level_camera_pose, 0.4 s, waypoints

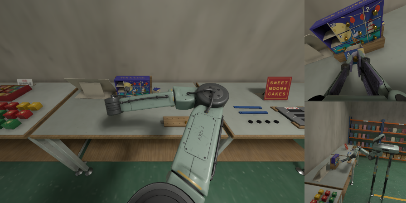R -157 407 527, 0 53 85, 93 31 -19, 11. Base. Head 11 39. Camera 559, 0 63 78, 100 0 0
R461602382500553585593531481011 B500500500 E500500

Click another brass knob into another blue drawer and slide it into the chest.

R443603385501510599596529496000
